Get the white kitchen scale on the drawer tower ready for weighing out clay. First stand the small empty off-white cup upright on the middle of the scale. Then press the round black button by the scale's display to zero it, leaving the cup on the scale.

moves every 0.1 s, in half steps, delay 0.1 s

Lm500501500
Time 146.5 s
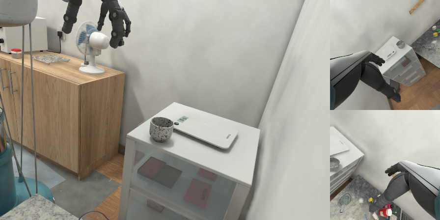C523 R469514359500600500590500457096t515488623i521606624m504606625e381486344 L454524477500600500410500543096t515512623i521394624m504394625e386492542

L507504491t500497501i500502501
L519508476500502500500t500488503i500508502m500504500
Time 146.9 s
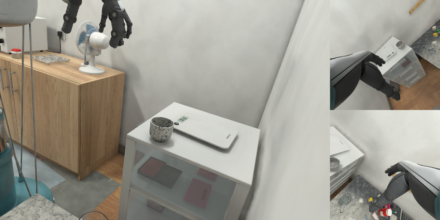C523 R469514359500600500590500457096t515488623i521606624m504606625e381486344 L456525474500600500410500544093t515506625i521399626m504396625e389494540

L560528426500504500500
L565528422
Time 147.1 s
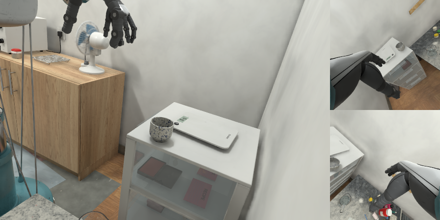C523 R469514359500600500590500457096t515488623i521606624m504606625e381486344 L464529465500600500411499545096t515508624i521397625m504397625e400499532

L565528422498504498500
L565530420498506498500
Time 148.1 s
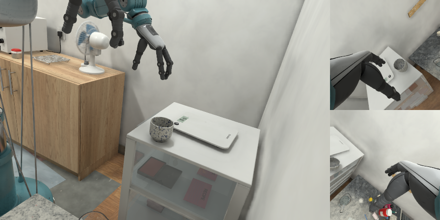C523 R469514359500600500590500457096t515488623i521606624m504606625e381486344 L497545424500600500414500552096t515510624i521397625m504397625e426503492

L554556433500504500500
L546558444
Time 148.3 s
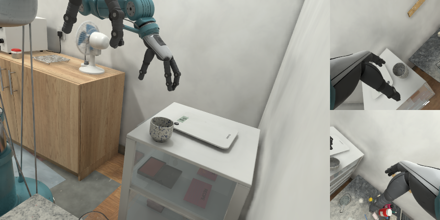C523 R469514359500600500590500457096t515488623i521606624m504606625e381486344 L503551417499600500415499553096t515510624i521397625m504397625e430500482

L537556453498502498500
L526548465
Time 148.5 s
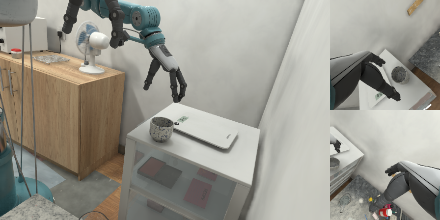C523 R469514359500600500590500457096t515488623i521606624m504606625e381486344 L508557411499600501416499554096t515510624i521397625m504397625e433496472

L516534478
L505518491
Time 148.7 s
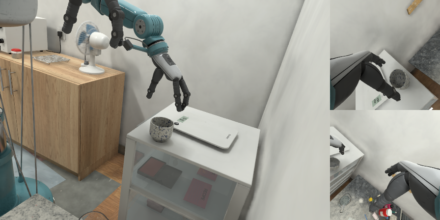C523 R469514359500600500590500457096t515488623i521606624m504606625e381486344 L511562407500600500416500554096t515510624i521397625m504397625e437487461

hold
hold
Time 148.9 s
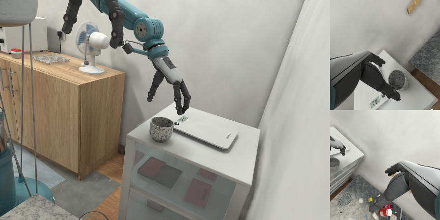C523 R469514359500600500590500457096t515488623i521606624m504606625e381486344 L511562407500600500416500554096t515510624i521397625m504397625e437487460

hold
hold
L500500500
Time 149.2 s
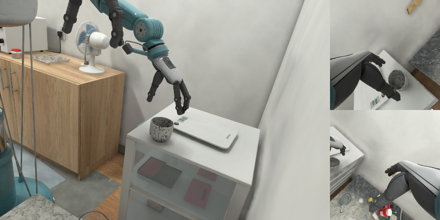C523 R469514359500600500590500457096t515488623i521606624m504606625e381486344 L511562407500600500416500554096t515510624i521397625m504397625e437487460

R500502500
R500504500 Le499510506
R500508500e501514506 Le497518510
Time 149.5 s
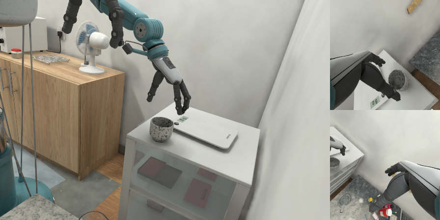C523 R469514359500600500590500457096t515488623i521606624m504606625e381486344 L511562407500600500416500554096t515510624i521397625m504397625e437487460

R500512500e501520508 Le497522512
R500514502e501520506 Le497524512
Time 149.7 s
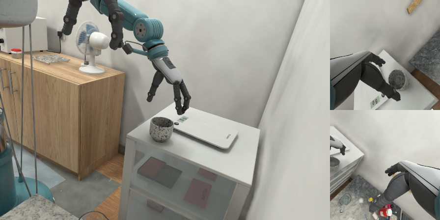C523 R469515359500600500590500457096t515488623i521606624m504606625e381489345 L511562407500600500416500554096t515510624i521397625m504397625e437490462

R500516500e500520504 Le498528514
R500518500e500524504 L500498500e500530514
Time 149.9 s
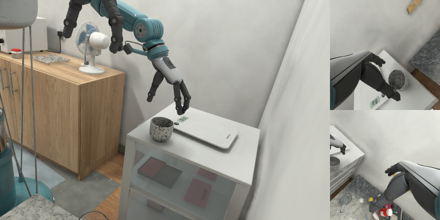C523 R469516359500600500590500457096t515488623i521606624m504606625e381490345 L511563407500600500416500554096t515510624i521397625m504397625e437491462

R500522500e500526504 Le500532514
R500524502e500530504 Le500534514
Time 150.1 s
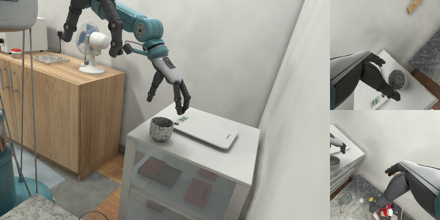C523 R469519359500600500590500456096t515488623i521606624m504606625e381494346 L511562407500600500416500554096t515510624i521397625m504397625e436496465

R500526500e502532504 Le502536514
R500528500e502534502 L502498500e502536514
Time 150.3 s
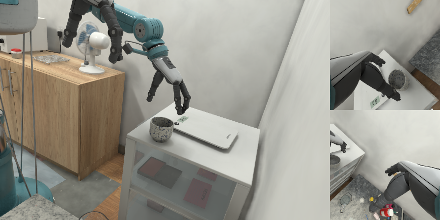C523 R469522359500600500590500457096t515488623i521606624m504606625e381497346 L511562407500600500416500554096t515510624i521397625m504397625e436500466

R500530500e502536502 Le504538514
R500532500e502538502 Le504540514
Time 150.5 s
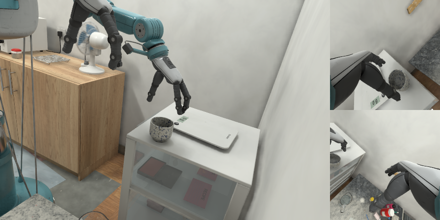C523 R469525359500600500590500457096t515488623i521606624m504606625e382501346 L511562407500600500416500554096t515510624i521397625m504397625e437504468

R500536500e502542502 Le503540512
R500538500e502544504 Le505540511
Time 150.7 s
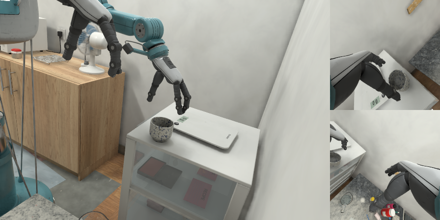C523 R469528359500600500590500457096t515488623i521606624m504606625e382503346 L511562407500600500416500554096t515510624i521397625m504397625e437506468

R500538500e502546502 Le507540509
R500540500e502546502 Le509542509
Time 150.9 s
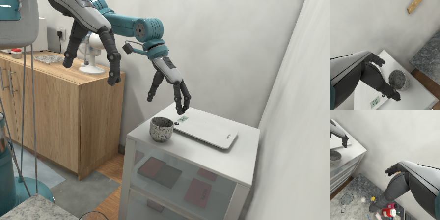C523 R469533359500600500590500457096t515488623i521606624m504606625e382510347 L511562407500600500416500554096t515510624i521397625m504397625e438513470

R500542500e502548502 L500498500e509542509
R500544500e502550502 Le511540507
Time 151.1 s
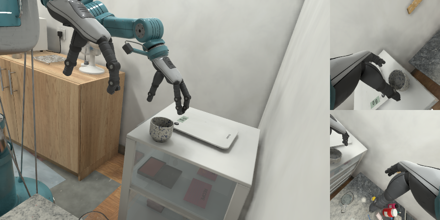C523 R469537359500600500590500457096t515488623i521606624m504606625e382516347 L511562407500600500416500554096t515510624i521397625m504397625e439518471

R500544500e502550502 Le511540505
R500544500e502550502 Le513540505
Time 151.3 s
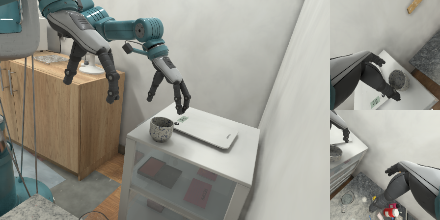C523 R469542359500600500590500457096t515488623i521606624m504606625e382521347 L511562407500600500416500554096t515510624i521397625m504397625e440522472

R500546500e502550502 Le512540503
R500548500e502550502 Le512538503
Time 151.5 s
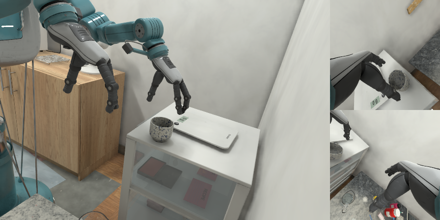C523 R469547359500600500590500457096t515488623i521606624m504606625e382527347 L511562407500600500416500554096t515510624i521397625m504397625e441526472

R500548500e502550502 Le514536500
R500544500e504548502 Le514536500
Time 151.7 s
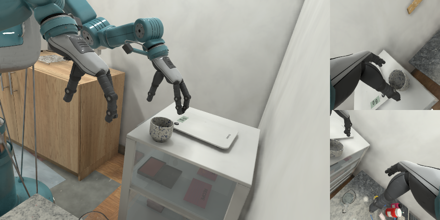C523 R469552359500600500590500456096t515488623i521606624m504606625e382532347 L511562407500600500416500554096t515510624i521397625m504397625e443530472

R500542500e504548502 Le516536500
R500540500e506548501 Le516536500
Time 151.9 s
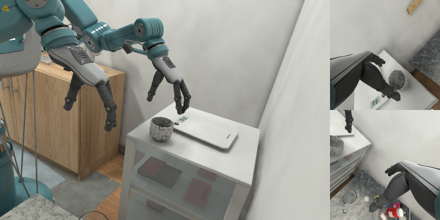C523 R469557359500600500590500456096t515488623i521606624m504606625e383537347 L511562407500600500416500554096t515510624i521397625m504397625e444534472

R500540500e506548501 Le518534498
R500542500e506548501 Le518534496
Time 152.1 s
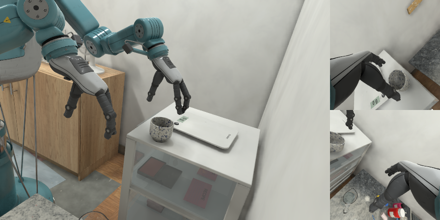C523 R469561359500600500590500457096t515488623i521606624m504606625e383543347 L511562407500600500416500554096t515510624i521397625m504397625e446538472

R500540500e506548499 Le518534496
R500540500e506548499 Le520534496
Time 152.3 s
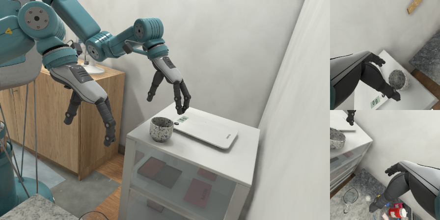C523 R469565359500600500590500457096t515488623i521606624m504606625e384545347 L511562407500600500416500554096t515510624i521397625m504397625e447540472

R500542498e506550501 Le519534494
R500542500e506550501 Le519532494
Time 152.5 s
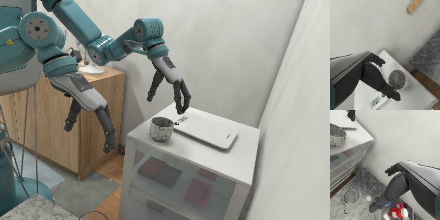C523 R469570359500600500590500457096t515488623i521606624m504606625e384553347 L511562407500600500416500554096t515510624i521397625m504397625e450545471

R500542500e506550501 Le519532494
R500542500e506550501 Le521530491
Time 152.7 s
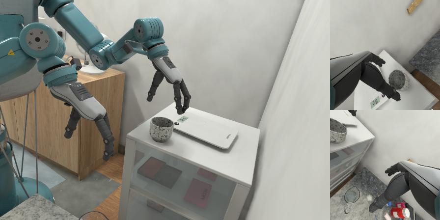C523 R469575359500600500590500456096t515488623i521606624m504606625e385559347 L511562407500600500416500554096t515510624i521397625m504397625e452549471

R500542500e506550501 Le521530491
R500540500e508548501 Le521530491
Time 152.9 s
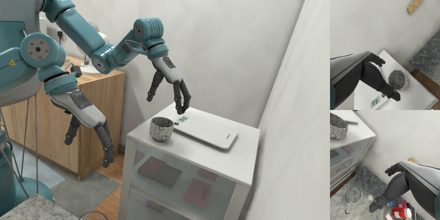C523 R469579359500600500590500457096t515488623i521606624m504606625e385564347 L511562407500600500416500554096t515510624i521397625m504397625e454552470

R500536500e508548501 Le523530491
R500534500e510548501 Le523528489
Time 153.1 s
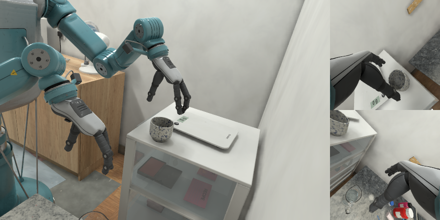C523 R469584359500600500590500457096t515488623i521606624m504606625e386570347 L511562407500600500416500554096t515510624i521397625m504397625e457555469

R500534500e510548501 Le523528489
R500532500e510546501 L500502500e523526489
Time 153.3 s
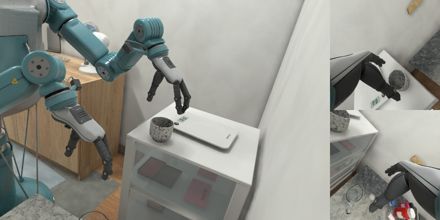C523 R469586359500600500590500457096t515488623i521606624m504606625e386572347 L511562407500600500416500554096t515510624i521397625m504397625e458557468

R500530500e508540501 Le521522489
R500528500e506534501 Le517518490
